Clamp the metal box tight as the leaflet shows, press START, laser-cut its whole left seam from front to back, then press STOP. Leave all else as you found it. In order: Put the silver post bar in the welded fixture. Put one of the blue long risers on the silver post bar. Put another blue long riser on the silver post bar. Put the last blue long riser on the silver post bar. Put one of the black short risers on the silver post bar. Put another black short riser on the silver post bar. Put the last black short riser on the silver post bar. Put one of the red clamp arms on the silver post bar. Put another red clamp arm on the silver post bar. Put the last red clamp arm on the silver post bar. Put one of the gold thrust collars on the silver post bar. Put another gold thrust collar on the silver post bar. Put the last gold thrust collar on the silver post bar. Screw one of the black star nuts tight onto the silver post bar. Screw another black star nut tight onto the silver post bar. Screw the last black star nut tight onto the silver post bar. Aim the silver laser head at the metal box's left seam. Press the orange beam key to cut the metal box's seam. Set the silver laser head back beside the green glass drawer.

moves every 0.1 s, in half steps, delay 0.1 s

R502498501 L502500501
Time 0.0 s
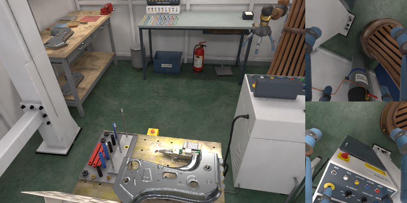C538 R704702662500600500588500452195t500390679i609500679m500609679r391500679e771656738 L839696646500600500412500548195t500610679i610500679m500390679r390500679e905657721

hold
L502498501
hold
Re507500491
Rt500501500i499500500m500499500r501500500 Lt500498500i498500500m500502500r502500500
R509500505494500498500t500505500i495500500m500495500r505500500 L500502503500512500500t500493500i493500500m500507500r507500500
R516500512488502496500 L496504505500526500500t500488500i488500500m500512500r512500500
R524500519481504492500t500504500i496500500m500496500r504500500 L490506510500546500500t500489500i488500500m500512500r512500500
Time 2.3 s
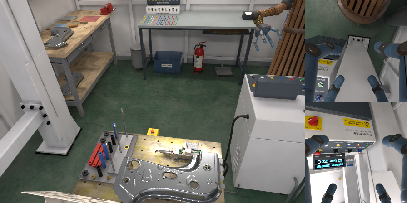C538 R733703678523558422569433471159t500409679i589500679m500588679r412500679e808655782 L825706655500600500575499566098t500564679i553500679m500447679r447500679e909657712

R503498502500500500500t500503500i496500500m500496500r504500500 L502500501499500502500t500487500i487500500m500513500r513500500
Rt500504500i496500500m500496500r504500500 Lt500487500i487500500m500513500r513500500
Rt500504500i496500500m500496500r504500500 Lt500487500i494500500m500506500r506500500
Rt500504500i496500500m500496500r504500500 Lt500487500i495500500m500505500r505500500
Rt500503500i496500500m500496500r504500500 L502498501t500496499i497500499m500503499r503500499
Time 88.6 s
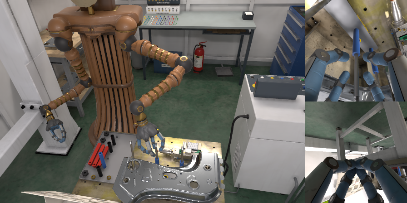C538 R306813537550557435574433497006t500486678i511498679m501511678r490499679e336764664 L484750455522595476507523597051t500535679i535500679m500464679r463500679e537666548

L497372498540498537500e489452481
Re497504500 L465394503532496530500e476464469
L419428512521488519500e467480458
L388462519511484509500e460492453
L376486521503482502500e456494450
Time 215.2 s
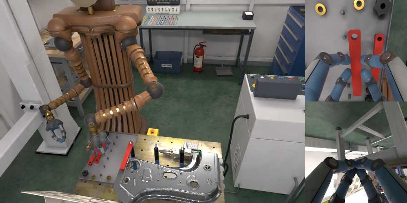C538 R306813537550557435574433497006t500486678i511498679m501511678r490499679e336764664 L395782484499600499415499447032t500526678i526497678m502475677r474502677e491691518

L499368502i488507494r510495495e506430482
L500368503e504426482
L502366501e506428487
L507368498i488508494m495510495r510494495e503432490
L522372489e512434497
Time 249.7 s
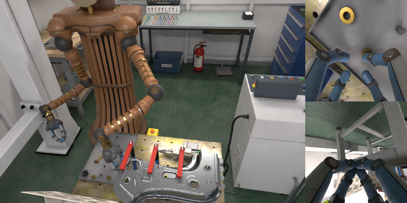C538 R306813537550557435574433497006t500486678i511498678m501511678r490499679e336764664 L427802468529596496405529511049t500536680i533500679m500467679r467500679e491702522

L495472496t500502501
L493468487t500497499e490480487
L483476464t500496498e471482479
L472484442t500496498e450486473
L467488433t500498499e438488472
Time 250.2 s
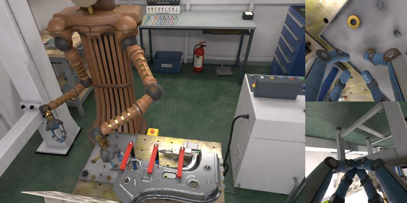C538 R306813537549558435574433497006t500486678i511498678m501511678r490499679e336764664 L424796460529596497405529512048t500534679i533500679m500467679r467500679e486698518

L467486433e436488475
L472488445e445494482
L481492459e459496488
L491496480e479496494
hold
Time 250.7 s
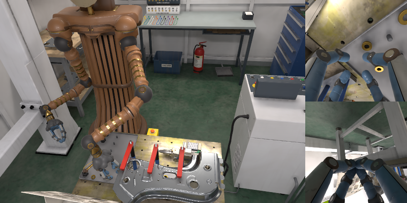C538 R306813537550557435574433497006t500486678i511498678m501511678r490499679e336764664 L417794447529596497405530512047t500534679i533500679m500467679r467500679e473696513

hold
hold
hold
L502516501
L502532501
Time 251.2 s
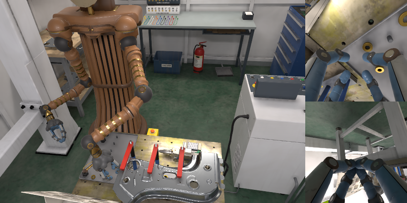C538 R306813537550557435574433497006t500486678i511498678m501511678r490499679e336764664 L417795447529596496405530512047t500534679i533500679m500467679r467500679e473696513

L500534503499502502500
L502528501
L502520501
L499514502
L500508503
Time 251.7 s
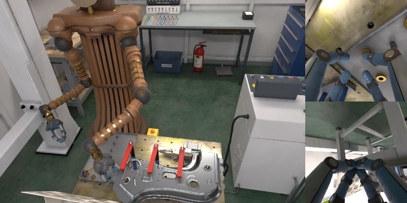C538 R306813537550557435574433497006t500486678i511498678m501511678r490499679e336764664 L417803447529596496405529512046t500532678i533500679m500467679r467500679e471700515

L503504505t500501501
L507502511
L510502516e510496500
L515502522t500502501
L519502528t500503502
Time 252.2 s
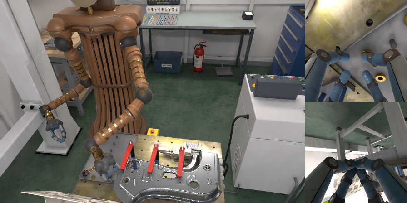C538 R306813537550557435574433497006t500486678i511498678m501511678r490499679e336764664 L419803449528596495405529512045t500532678i533500679m500467679r467500679e475700515

L520502529
L520502529t500503502
L517504524
L512502517
L508494512t500503501
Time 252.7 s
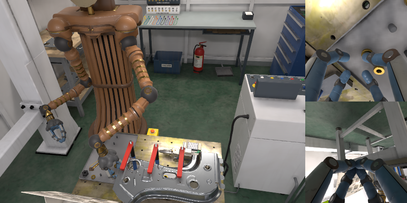C538 R306813537550557435574433497006t500486678i511498678m501511678r490499679e336764664 L423803455528596495405528512046t500533679i533500679m500467679r467500679e482701518

L502484507
L494474501
L484468498t500499499e486480486
L458476495t500498499
L435484489
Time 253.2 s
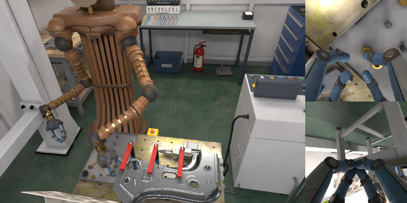C538 R306813537550557435574433497006t500486678i511498678m501511678r490499679e336764664 L419797455528596495405529512048t500534679i533500679m500467679r467500679e480698516

L423490488
L422490486e421496481
L420490488e420492482
L425488489e423492485
L439492490
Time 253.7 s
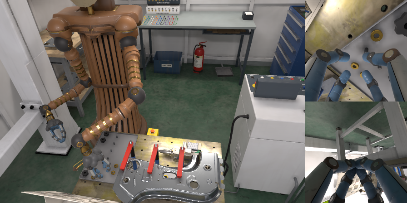C538 R306813537550557435574433497006t500486678i511498678m501511678r490499679e336764664 L398795451529596496405529512047t500534679i533500679m500467679r467500679e459697511

L458494492
L478496498
hold
hold
hold
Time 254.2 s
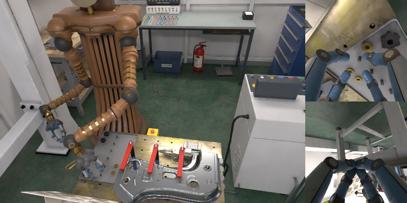C538 R306813537550557435574433497006t500486678i511498678m501511678r490499679e336764664 L392794450529596496405529512047t500534679i533500679m500467679r467500679e453697511

hold
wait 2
L502502501
L502516501501498506500
L503530500503498510500
L503532500
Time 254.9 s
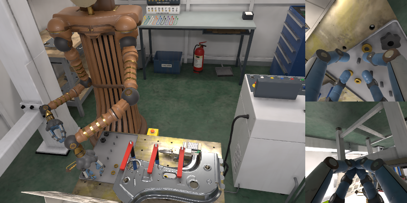C538 R306813537550557435574433497006t500486678i511498678m501511678r490499679e336764664 L392798449525597497404526512047t500534679i533500679m500467679r467500679e454699512

L502528501500500503500
L500522503
L502516501
L500510503
L501504506
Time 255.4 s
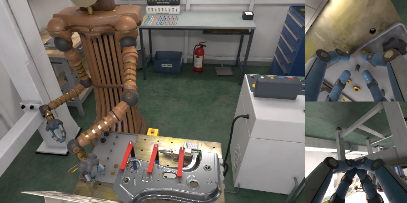C538 R306813537550557435574433497006t500486678i511498678m501511678r490499679e336764664 L392803449524597497404524512044t500531678i533500679m500467679r467500679e453702513

L501502511e503498500
L501502518t500503501e507498501
L502502527t500504501e509504502
L504502534t500504501e516506505
L505504539t500503501i493501498e518508506
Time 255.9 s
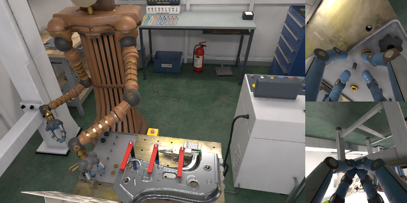C538 R306813537550557435574433497006t500486678i511498678m501511678r490499679e336764664 L392803453524597496404524511047t500534679i544499682m500467679r467500679e457702513

L503506541t500502501i487501496e515512507
L503506538t500501501i485501496e513508506
L505502529i497500499
L502500520i501500501
Ri495499498 L501496511
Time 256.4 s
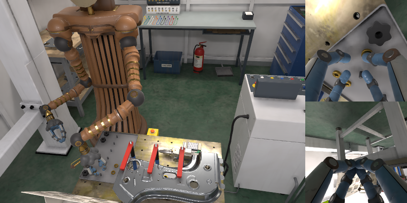C538 R306813537550557435574433497006t500486678i511498678m501511678r490499679e336764664 L393803461524597497404524511046t500533678i531500678m500467679r467500679e461703514

L502482504
L500470503
L496470502500506503500t500499500
L493478502502514507500
L490482503504522511500
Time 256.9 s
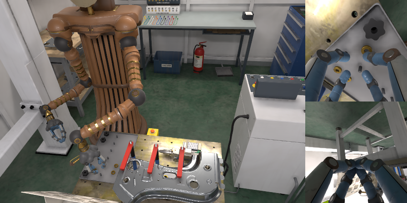C538 R306813537550557435574433497006t500486678i511498679m501511678r490499679e336764664 L392798461521598496404522517047t500534679i533500679m500467679r467500679e464701514

L488484503506528515500t500499499e518492499
L485486503508532516500e520492501
L482486504508532516500e519496502
Ri496500498 L482488504505530517500e518500504
L485488503503528515500
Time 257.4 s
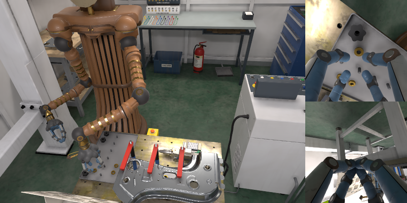C538 R306813537550557435574433497006t500486678i511498679m501511678r490499679e336764664 L386794462506600498411507545046t500533679i533500679m500467679r467500679e470700514

L489490504504520511500
Rm500496498 L493492502504512508500
L497496500502506504500
hold
hold
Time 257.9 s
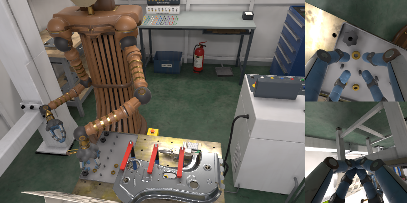C538 R306813537550557435574433497006t500486678i511498679m501511678r490499679e336764664 L384793462500600500416500555046t500533679i533500679m500467679r467500679e472700515

hold
Lt500503501i505500502m500497501r496500502
Lt500520506i523500507m500480506r476500507
Lt500544507i567500503m500453506r433500504
Lt500561503i593500487m500437502r407500487
Lt500552496i589500473m500442495r420500479
Lt500534493m500463493r453500479
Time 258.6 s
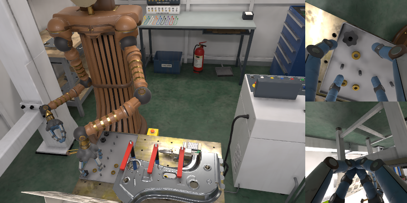C538 R306813537550557435574433497006t500486678i511498679m501511678r490499679e336764664 L384793462500600500416500555148t500585686i606500681m500417685r394500681e472700515

Lt500519495i523500484m500482495r482500489
Lt500510497i507500494r486500490
Li505500496
Li505500496r492500493
Lt500498500
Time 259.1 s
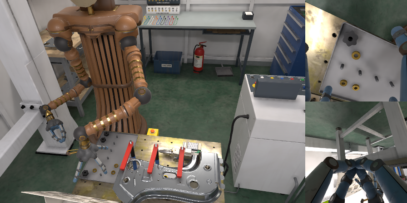C538 R306813537550557435574433497006t500486678i511498679m501511678r490499679e336764664 L384793462500600500416500555195t500611679i644500660m500390679r356500659e472700515

Lt500498500r497500497
Li501500499r497500497
Lr497500497
Lr497500497
Lr497500497
Lr497500497
L500498503500502500500t500494500m500505500r495500495
L500500503500504500500t500489500m500511500
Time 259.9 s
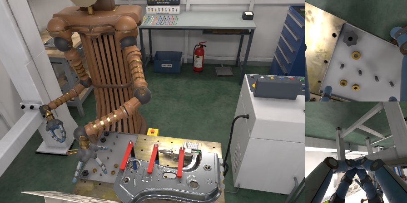C538 R306813537550557435574433497006t500486678i511498679m501511678r490499679e336764664 L384793462500600500416500555195t500609679i644500659m500390679r360500663e472700515

L502500501500506500500t500488500m500511499
L502502501500506500500t500490500m500510499
L500502500500508500500t500493500m500510499
Rm499496498 L499502502500508500500t500495500m500512500
L500502503500510500500t500495500m500512500
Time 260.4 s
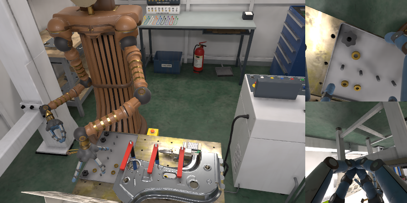C538 R306813537550557435574433497006t500486678i511498679m501511678r490499679e336764664 L384794462500600500420500560167t500593679i644500659m500407679r360500663e471700515

L500502503500510500500t500494500m500513500
L500502500499510502500t500493500m500513500
L500502500499512502500t500492500m500513500
L502504501500514500500t500492500m500513500
L500504503500514500500t500492500m500512500e494494495
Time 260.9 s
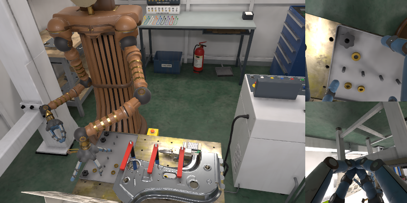C538 R306813537550557435574433497006t500486678i511498679m501511678r490499679e336764664 L384795462500600500427500568138t500583679i644500659m500426679r360500663e471700515

L499504502500514500500t500492500m500512500
Ri497500498 L500504500500516500500t500492500m500512500
L500504503500514500500t500491500m500512500
L500504503500512500500t500489500m500512500
L500504503500512500500t500488500m500512500
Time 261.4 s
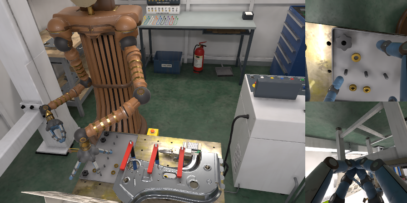C538 R306813537550557435574433497006t500486678i511498679m501511678r490499679e336764664 L384796462500600500437500578107t500571679i644500659m500444679r360500663e471699514

L500504503500512500500t500488500m500512496
L499502502500510500500t500488500m500512492
Ri496500498 L500502500500508500500t500488500m500510489
L502502501499508502500t500488499m500512488
L500500503499506502500t500488494m500510492
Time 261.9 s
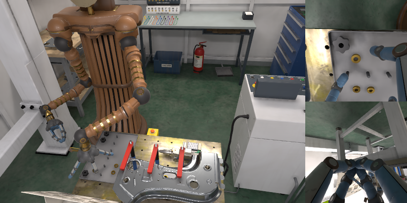C538 R306813537550557435574433497006t500486678i511498679m501511678r490499679e336764664 L384798462500600500445500584070t500552679i644500659m500462670r360500663e471700514

L500500503500506500500t500488489m500504495
L500500500500506500500t500490488m500502498
L500500500500504500500t500488489m500502499
L502500501500502500500t500492497i501500499m500506497r495500495
L500500503500502500500t500503503i502500498m500502500r494500495
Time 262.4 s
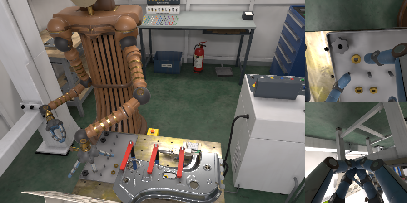C538 R306813537550557435574433497006t500486678i511498679m501511678r490499679e336764664 L384798462500600500449500586044t500533664i644500659m500469663r360500663e470700514

Lt500502500
Lt500500497i502500498
Lt500495496
Lt500496498
Lt500499499i502500498m500504498
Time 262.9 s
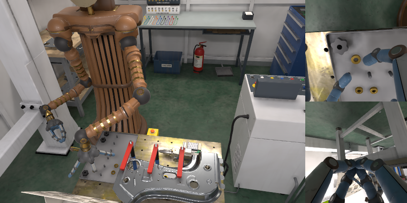C538 R306813537550557435574433497006t500486678i511498679m501511678r490499679e336764664 L384799462500600500450500587041t500531663i643500660m500471663r354500658e470700514

Lt500498500i504500497m500499500
L502514501t500499500m500499500
L502532501i503500497m500498501e486512502
L502538501i501500499e483516502
L502534501e489514504
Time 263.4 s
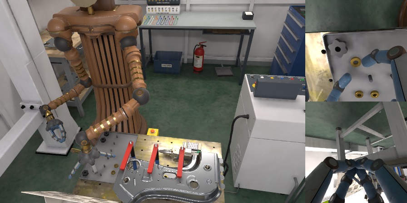C538 R306813537550557435574433497006t500486678i511498679m501511678r490499679e336764664 L384804462500600500450500587039t500529663i646500657m500471663r354500658e468702515

L502526501
L502518501
L502514501
L500512503
L500508500
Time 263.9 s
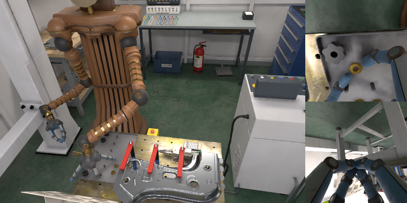C538 R306813537550557435574433497006t500486678i511498679m501511678r490499679e336764664 L384810462500600500450500587039t500529663i646500657m500471663r354500658e467705516

L500502500
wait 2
Lt500497500m500502500
Lt500495500m500504500
hold
Lt500495500m500505500
Lt500496500m500505500
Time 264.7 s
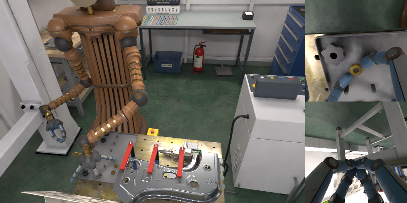C538 R306813537550557435574433497006t500486678i511498679m501511678r490499679e336764664 L384811462500600500450500587031t500525663i646500657m500474662r354500658e467705516

Lt500496500
Lt500495500m500505500
Lt500495500m500502500
Lt500499499i499500501m500502499
Lt500498497i495500504m500505496r503500502
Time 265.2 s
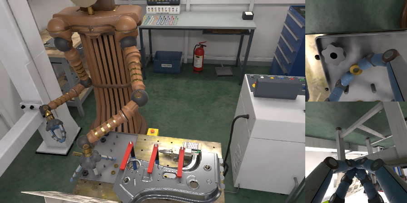C538 R306813537550557435574433497006t500486678i511498679m501511678r490499679e336764664 L384810462500600500450500587022t500520663i646500657m500478663r354500658e467705516

Lt500497496i493500506m500509494r507500506
Li492500506m500508495r508500507
L500490503t500496498i492500506r508500506
L500480503i492500506r508500506
L502468501i492500505r508500506
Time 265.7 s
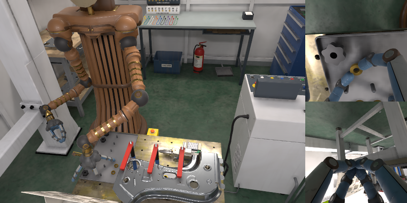C538 R306813537550557435574433497006t500486678i511498679m501511678r490499679e336764664 L384809462500600500450500587021t500520662i635500666m500480662r365500666e467704516

L502452501t500495497i492500505r508500505
L502426501i492500505r508500505e514462486
L502400501i492500505r505500503e518446481
L500380500i492500505r506500503e519442482
L502370501i491500504r506500503e518440484
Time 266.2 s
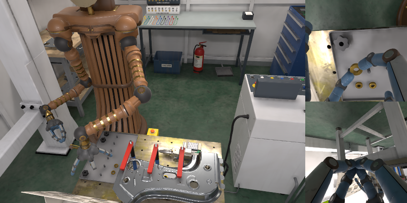C538 R306813537550557435574433497006t500486678i511498679m501511678r490499679e336764664 L384787462500600499450500587021t500520662i624500673m500480662r374500672e474693512

L502366501e514436483
L500364500501500498500i495500502r505500502e510434485
L502364501r505500502e504434485
L504366501e509430489
L524372499i499500501r503500501e518432494
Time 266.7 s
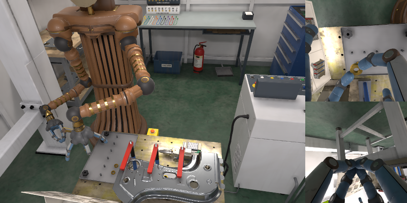C538 R306813537550557435574433497006t500486678i511498679m501511678r490499679e336764664 L385750462500600499450501587021t500520662i616500676m500480662r382500676e479675509

L548380494e536438503
L580406489e557454515
L607436488503498500500e576470527
L625466484e582486535
L632488482501498498500e585498541
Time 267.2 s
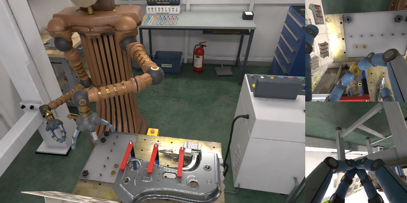C538 R306813537550557435574433497006t500486678i511498679m501511678r490499679e336764664 L408728459500600500449500586021t500520662i616500677m500480662r384500677e497664515

L632500485e580500543
Ri496499498e500500497 L632502485500498500500e575502547
L630500483e570500547
L629500485501498498500e561500546
Rm500496498 L629502485e553500542
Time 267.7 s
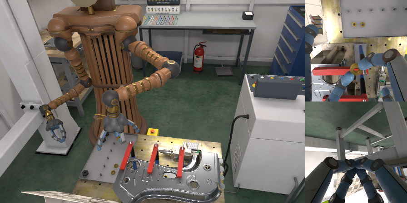C538 R306813537550557435574433497006t500486678i511498679m501511678r490499679e336764664 L445729454499600500448500586021t500520662i616500677m500480662r384500677e518664528

Re497500498 L629500482500498497500e551498545
L629500485498498499500e548500546
L629500485e540496539
L629502485e532502533
L628498484500498497500e526500528
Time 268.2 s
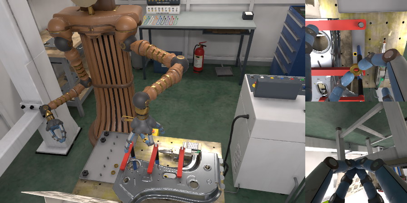C538 R306813537550557435574433497006t500486678i511498679m501511678r490499679e336764664 L481730449499600500448500585021t500520662i616500677m500480662r384500677e531664541

L629500485500496497500e523494526
L628500484t500495496m500506497e518494522
L622498484498498499500e513496516
L610498487e508498512
Rm499496498 L586498491e503498502
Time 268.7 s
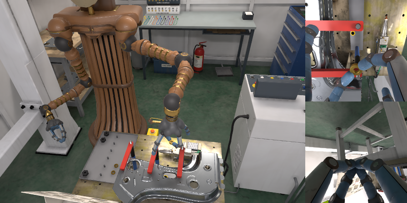C538 R306813537550558435574433497006t500486678i511498679m501511678r490499679e336764664 L516730444499600500446499584021t500519662i616500677m500479663r384500677e536663547

L561498494e500500500
L537498496e498500499
L520496498
L506498499
Ri496500498
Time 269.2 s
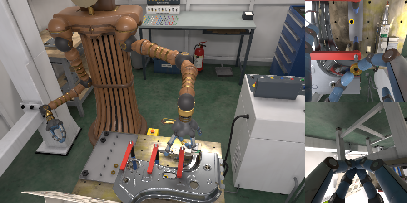C538 R306813537550558435574433497006t500486678i511498679m501511678r490499679e336765664 L526731443500600500446500584021t500519662i616500677m500479663r384500677e537663547

hold
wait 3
L498496503
hold
Lt500496498m499507496
hold
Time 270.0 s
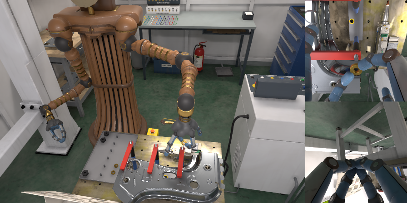C538 R306813537550558435574433497006t500486678i511498679m501511678r490499679e336764664 L526731443500600500446500584021t500519662i616500677m500479663r384500677e537662547

hold
hold
L498496503
hold
hold
L499496502
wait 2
